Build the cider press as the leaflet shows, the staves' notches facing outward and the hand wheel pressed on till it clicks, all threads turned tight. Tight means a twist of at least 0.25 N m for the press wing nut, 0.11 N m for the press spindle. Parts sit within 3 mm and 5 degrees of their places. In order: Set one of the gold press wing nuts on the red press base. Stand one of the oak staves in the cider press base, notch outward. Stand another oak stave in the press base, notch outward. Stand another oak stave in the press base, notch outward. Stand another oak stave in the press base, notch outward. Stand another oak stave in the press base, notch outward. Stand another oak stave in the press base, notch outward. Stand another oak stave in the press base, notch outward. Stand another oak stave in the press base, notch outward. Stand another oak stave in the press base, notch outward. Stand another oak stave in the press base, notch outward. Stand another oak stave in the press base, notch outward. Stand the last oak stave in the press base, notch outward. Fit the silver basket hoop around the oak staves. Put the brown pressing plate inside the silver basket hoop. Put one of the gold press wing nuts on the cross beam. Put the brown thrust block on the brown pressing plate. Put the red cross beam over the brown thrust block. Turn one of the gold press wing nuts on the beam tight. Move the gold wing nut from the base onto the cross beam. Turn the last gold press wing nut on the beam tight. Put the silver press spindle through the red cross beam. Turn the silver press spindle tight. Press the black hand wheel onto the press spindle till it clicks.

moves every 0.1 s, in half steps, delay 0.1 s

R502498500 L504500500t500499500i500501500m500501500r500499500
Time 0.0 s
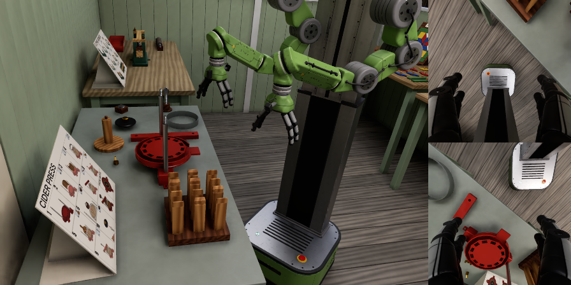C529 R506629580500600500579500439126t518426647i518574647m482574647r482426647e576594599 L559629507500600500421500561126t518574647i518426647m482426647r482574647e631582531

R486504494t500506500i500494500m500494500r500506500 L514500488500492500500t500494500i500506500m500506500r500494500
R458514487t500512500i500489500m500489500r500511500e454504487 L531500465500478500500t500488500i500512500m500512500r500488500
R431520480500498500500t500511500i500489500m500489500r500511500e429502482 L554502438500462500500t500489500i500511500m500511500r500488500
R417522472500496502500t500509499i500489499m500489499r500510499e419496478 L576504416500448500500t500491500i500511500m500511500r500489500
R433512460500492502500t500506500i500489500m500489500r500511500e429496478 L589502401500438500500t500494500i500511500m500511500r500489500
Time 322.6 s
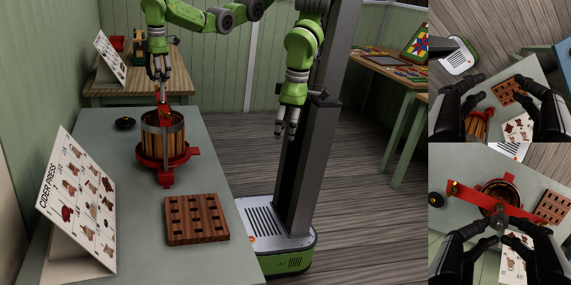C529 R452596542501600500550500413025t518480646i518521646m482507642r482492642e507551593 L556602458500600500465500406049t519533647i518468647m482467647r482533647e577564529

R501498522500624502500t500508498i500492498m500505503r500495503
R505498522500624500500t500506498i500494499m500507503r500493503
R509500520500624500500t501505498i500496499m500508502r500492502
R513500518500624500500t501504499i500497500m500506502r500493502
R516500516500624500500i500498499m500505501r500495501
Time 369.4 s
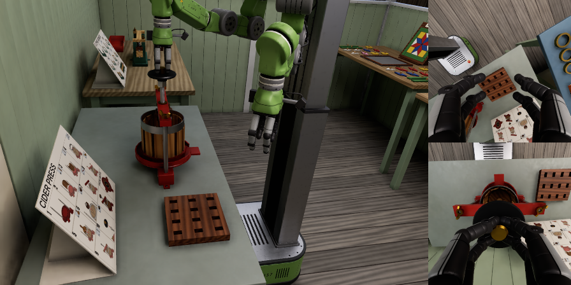C529 R456589544498600500520500402000t519494645i518506645m482511646r482487646e509552594 L537602440500600500465499407049t519533647i518468647m482467647r482533647e557564510

R502532502
R502534502
hold
R500532502
R500522502
R502508502
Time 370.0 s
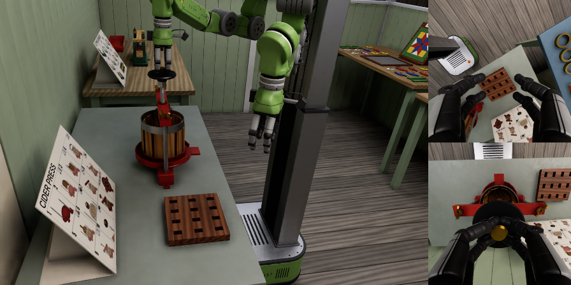C529 R456589544498600500521500402000t519494644i518506644m482510645r482487645e509553594 L537602440499600500464499407049t519533647i518468647m482467647r482533647e557564510

R502498502
R502488502
hold
R502488504
hold
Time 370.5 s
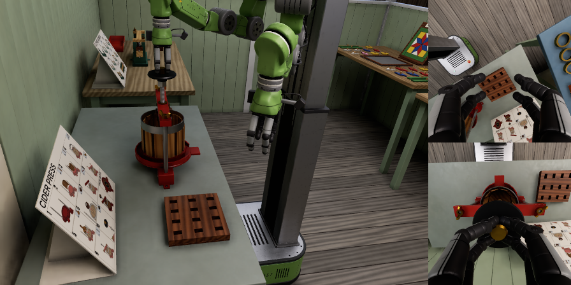C529 R456589544499600501521501402000t519493645i518506645m482510645r482486646e509551594 L536602440500600500465500407049t519533647i518468647m482467647r482533647e557564510

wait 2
Rt499509495i500485492m500482491r500520491
R502488502t499498499i500498498m500495497r500508496
Rt499486501i500513501m500509500r500494500
R502486502t499483502i500518502m500514501r500489501
Rt499483502i500519502m500515501r500489500
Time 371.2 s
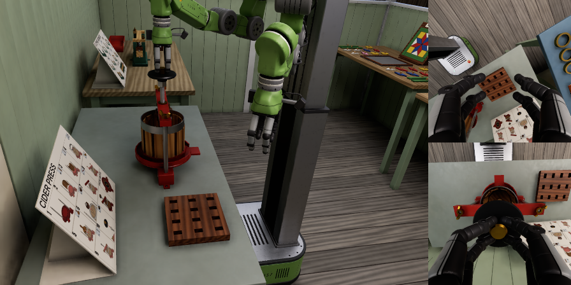C529 R456587543499600500520500402018t519482646i518516646m482517646r482481646e509550594 L536602440500600500465500407049t519533647i518468647m482467647r482533647e557564511

R502496504t500491501i500511501m500509501
R502478504t500498500i500504500r500497500
R500458504t500499500i500502500m500503500r500497500
R496454514500502500500t500494500i500507500m500508500r500493500
R491462528500506500500t500488500i500513500m500513500r500487500
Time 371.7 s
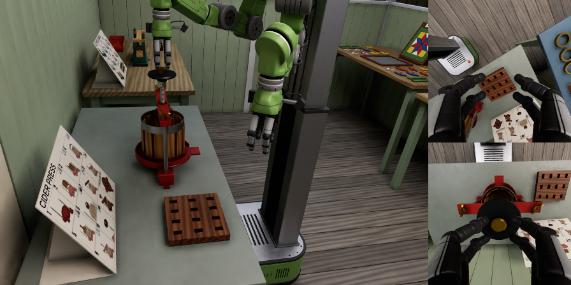C529 R456581544499600500520500402037t519473647i518526647m482527647r482473647e508547594 L536602440500600500465500407049t519533647i518468647m482467647r482533647e557564511

R476474559500512500500t500485500i500515500m500515500r500485500
R459488589500520500500
R451512610500528498500
R454532617500532498500
R460548621500532500500
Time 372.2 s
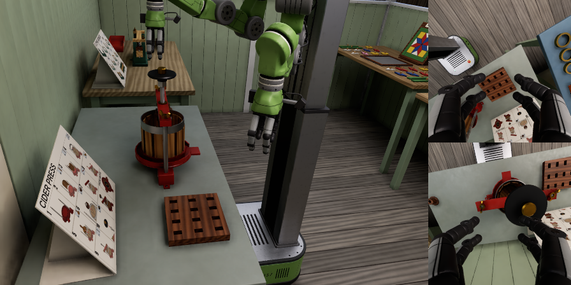C529 R447579563500600500504500400069t519457647i518542647m482542647r482458647e507543602 L536602440500600500465500407049t519533647i518468647m482467647r482533647e557564511

R470552619500532500500i500501500
R479548609502530500500
R487538596502524500500
R494524572502516500500
R500514550500512500500
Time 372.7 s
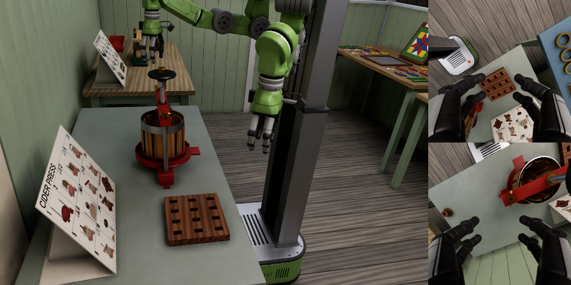C529 R440590590500600499479499402070t519457647i518543647m482543647r482457647e508554614 L536602440500600500465500407049t519533647i518468647m482467647r482533647e557564510

R501504526
hold
hold
hold
hold
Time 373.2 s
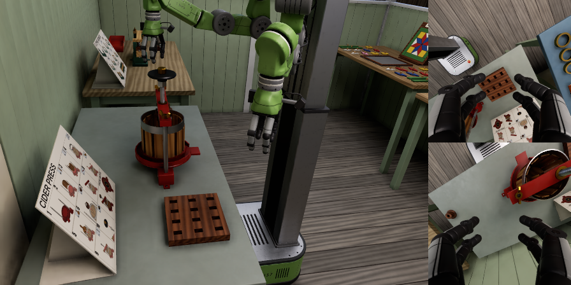C529 R440591594500600499475499403070t519457647i518543647m482543647r482457647e509556617 L536602440500600500465500407049t519533647i518468647m482467647r482533647e557564510

hold
R504498502
hold
hold
hold
hold
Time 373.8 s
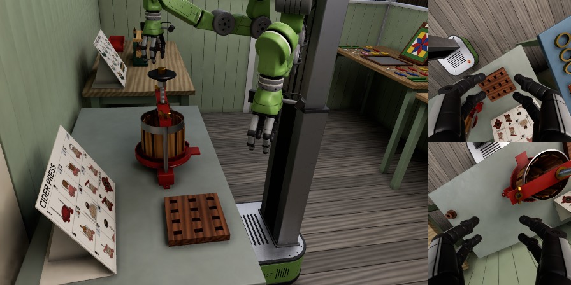C529 R440591594500600499475499403070t519457647i518543647m482543647r482457647e509556617 L536602440500600500465500407049t519533647i518468647m482467647r482533647e557564510

hold
hold
hold
hold
hold
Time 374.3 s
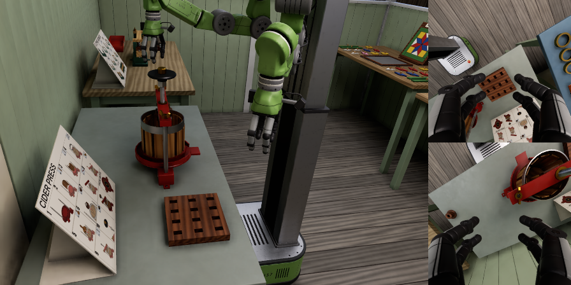C529 R440591594500600499475499403070t519457647i518543647m482543647r482457647e509556617 L536602440500600500465500407049t519533647i518468647m482467647r482533647e557564510

done
